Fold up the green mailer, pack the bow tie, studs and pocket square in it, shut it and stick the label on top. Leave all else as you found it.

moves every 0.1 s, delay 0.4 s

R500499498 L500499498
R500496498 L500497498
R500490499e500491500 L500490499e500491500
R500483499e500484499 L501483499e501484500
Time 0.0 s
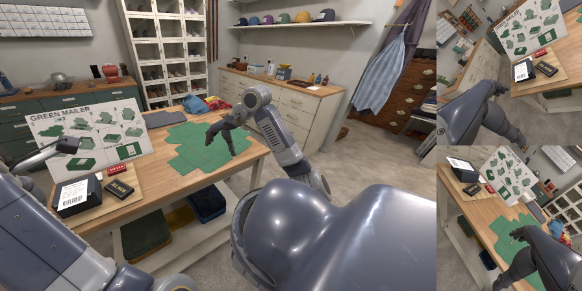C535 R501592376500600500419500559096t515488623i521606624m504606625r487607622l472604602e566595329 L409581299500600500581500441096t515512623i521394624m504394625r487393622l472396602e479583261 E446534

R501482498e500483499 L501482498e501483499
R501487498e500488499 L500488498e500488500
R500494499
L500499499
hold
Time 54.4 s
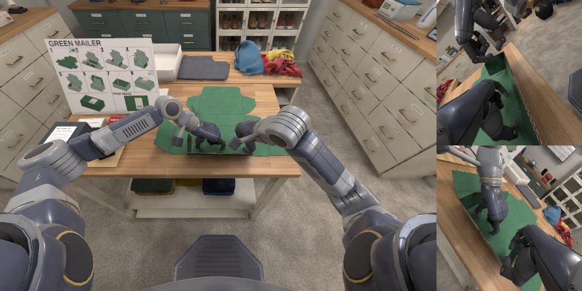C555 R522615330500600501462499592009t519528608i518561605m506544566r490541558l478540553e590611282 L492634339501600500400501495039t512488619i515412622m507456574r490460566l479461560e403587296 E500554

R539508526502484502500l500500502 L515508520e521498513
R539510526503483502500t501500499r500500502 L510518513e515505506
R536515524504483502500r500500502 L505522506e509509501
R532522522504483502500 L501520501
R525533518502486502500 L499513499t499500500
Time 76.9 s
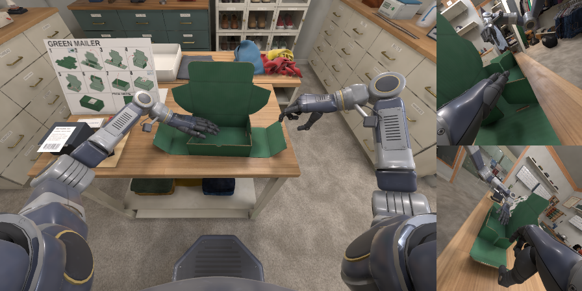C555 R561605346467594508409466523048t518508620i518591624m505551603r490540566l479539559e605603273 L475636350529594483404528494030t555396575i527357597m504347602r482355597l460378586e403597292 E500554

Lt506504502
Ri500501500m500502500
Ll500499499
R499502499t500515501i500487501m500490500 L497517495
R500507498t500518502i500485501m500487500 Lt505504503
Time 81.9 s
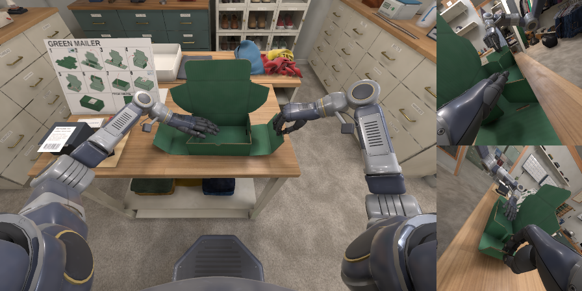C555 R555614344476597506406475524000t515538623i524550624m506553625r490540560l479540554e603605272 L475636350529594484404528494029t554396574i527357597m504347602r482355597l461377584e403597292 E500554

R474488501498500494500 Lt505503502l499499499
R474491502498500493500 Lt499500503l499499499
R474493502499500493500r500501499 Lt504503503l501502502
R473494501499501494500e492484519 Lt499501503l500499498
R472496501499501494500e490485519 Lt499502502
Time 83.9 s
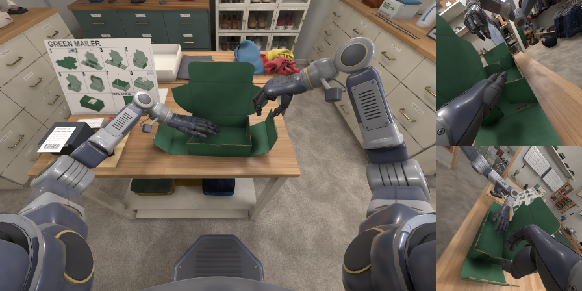C555 R538593347485599505405484528026t515527624i524567626m506568626r490541560l478540554e602592287 L475636350528595484404528495028t549394575i527357597m504347602r482355597l460377584e403597292 E500554

R523522500504502513500r500500502l500500502 Lt505504502
R513514500502501508500 Lt506503502
Rr500499501 Lt506503502
R498500500500500500500l501500501 Lt505503502l500500499
hold
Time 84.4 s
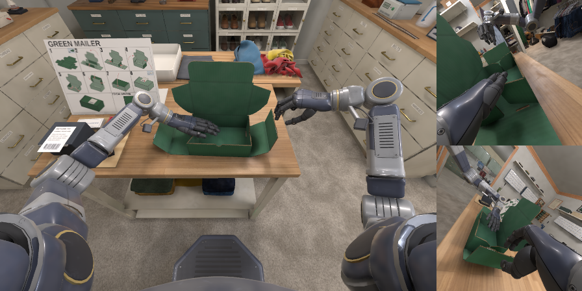C555 R556602347455588517417452530028t515526624i524568626m507569626r490541565l478540557e601608272 L475636350528595484404528495028t550395574i527357597m504347602r482355597l460377585e403597292 E500554

Lt504503502l500500499
R499505500t500498500i500502499m500502499 Lt504502502
R500523499501501501500e494510489 Ll500499497
R502540499501502503500t500498500i500502500e488518482 Lt504502502l500498496
R502546499501503504500e483520482 Ll500497495
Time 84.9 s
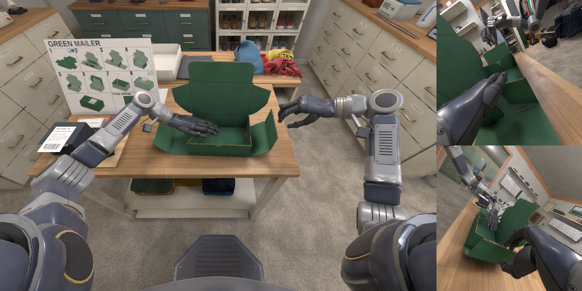C555 R558604347451585518420448529028t515526624i524568626m507569626r490540566l479539559e599612268 L475636350528594484404528495028t550395574i527357597m504347602r482355597l460378587e403597292 E500554

R499540499501502504500e484517486 Lt504503502l499496493
R490520499501501502500 Ll499496493
R483501501501500501500 Ll499496492
R480489502501497501500 Ll499496492
R479485502502496503500 Ll499496493
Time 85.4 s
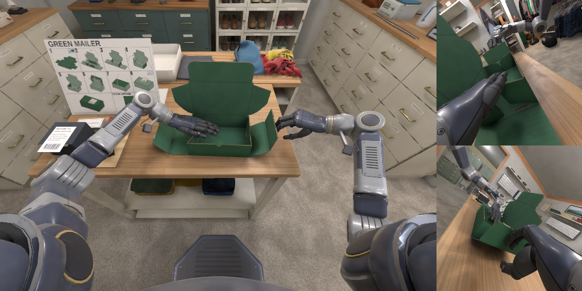C555 R559621347448582521424443531032t515524624i524571625m507571625r490540566l479539559e594618262 L475636350528595484404528495028t550394574i527357597m504347602r482355597l461378587e403597292 E500554

R478485502502495504500 Lt505502502l499496492
R477487502502495505500 Ll499497493
R476489502503495505500 Lt504502502l499497492
R475492502504496504500i500501500 Lt505504502l499497493
R474495502504496504500
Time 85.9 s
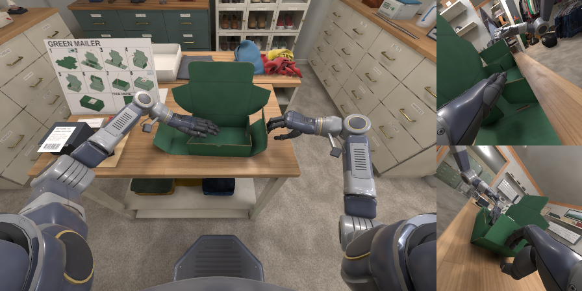C555 R549619347443579521425439527032t515524624i524570625m507571625r490540566l479539559e590621262 L475636350528595484404528495028t549394574i527357597m504347602r482355597l460374581e403597292 E500554

R473498502504497505500i500502500e493503503 Lt506504502l499501498
R472502502504497505500 Lt506503502l500502501
R475503502504498502500 Ll500503503
R484503503504501494500i500501500 Lt504502502l501502503
R491504503504503487500t501501500i499501500 Lt503502502l501502504
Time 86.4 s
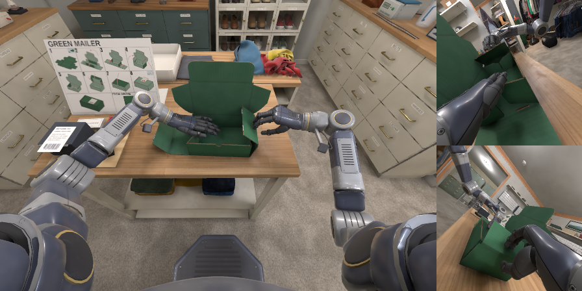C555 R536614348434572521429431516031t515524624i524569625m507571625r490540566l479539559e587621266 L475636350528595484404528495028t549394574i527357597m504347602r482355597l459370573e403597292 E500554

R494505502504504485500t501505499i499499500m500499500r500500499 Lt502501502l501501504
R495506501504503484500t501508499i500497500m500497500r500500498l500500498 Ll501501504
R494507500504503484500r500500497 Ll500501504
R494508500504503484500i500496499r500500497l500500497e507495502 Lt502502501l500502503
R494510499504502484500 Lt504503502l500501503
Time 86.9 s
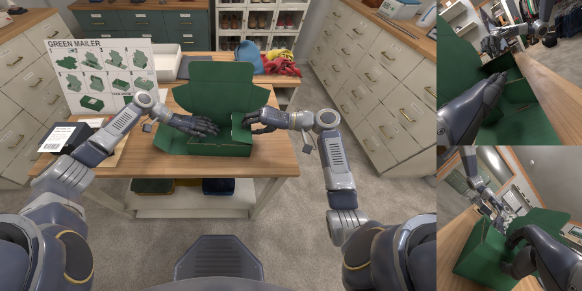C555 R528615350439575526425435511034t515522624i524572625m507571625r490540566l479539559e585622267 L475636350528595484404528495028t550395574i527357597m504347602r482355597l459374577e403597292 E500554

R494511499504501484500r500501498l500501498 Lt503503502l500501502
R494512499505501484500i500499500r500501498l500501498 Lt506503502l500501502
R494512499505501484500t502503500i500500501m500501500r500500497l500501498 Ll501503504
R494512499505500484500t502502500i500501501m500502500r499501498
R496511499505500488500t502501500 Lt506504502
